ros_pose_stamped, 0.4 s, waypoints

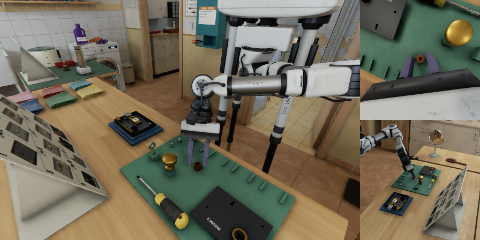R 691 -16 41, 43 18 -89, 38 -92 -1, 32. Base. Camera 1050 165 435, -70 -48 -52, -56 83 -1
pose: {position: {x: 0.6905, y: -0.0161, z: 0.0412}, orientation: {x: -0.953, y: -0.188, z: -0.233, w: 0.049}}
gripper: {position: 0.0324}
base: {forward: 0.0000, left: 0.0000, turn_left: 0.000}

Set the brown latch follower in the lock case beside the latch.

pose: {position: {x: 0.6906, y: -0.0162, z: 0.0369}, orientation: {x: -0.953, y: -0.188, z: -0.234, w: 0.048}}
gripper: {position: 0.0004}
base: {forward: -0.0001, left: 0.0000, turn_left: 0.000}
